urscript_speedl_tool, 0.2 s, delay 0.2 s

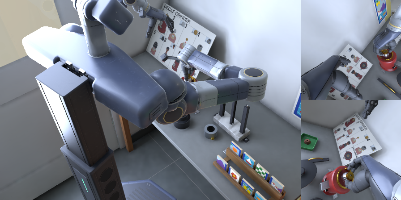R 86 1025 1129, 0 100 -1, 16 1 99, 31, tips 14 24 124, 24 70 126, 6 70 125, -10 41 61, -21 40 55. L -29 887 1280, 0 100 0, -97 0 -26, 96, tips 15 12 123, 21 -106 124, 4 -106 125, -13 -107 122, -28 -104 102. Base. Camera 1981, -6 72 69, 100 8 0

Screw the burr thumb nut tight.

speedl(in_tool([-0.001, 0.000, -0.001, -0.02, -0.01, -1.20]), a=5) # right
rq_move(173) # right
set_thumb([0.000, 0.000, 0.000]) # right
set_index([0.000, 0.000, 0.000]) # right
set_middle([0.000, 0.000, 0.000]) # right
set_ring([0.001, 0.000, 0.006]) # right
set_little([0.000, 0.000, 0.000]) # right
speedl(in_tool([-0.002, 0.000, 0.001, 0.00, 0.00, 0.00]), a=5) # left
rq_move(0) # left
set_thumb([0.000, 0.000, 0.000]) # left
set_index([0.000, 0.000, 0.000]) # left
set_middle([0.000, 0.000, 0.000]) # left
set_ring([0.000, 0.000, 0.000]) # left
set_little([0.000, 0.000, 0.000]) # left
set_base([0.000, 0.000, 0.00])
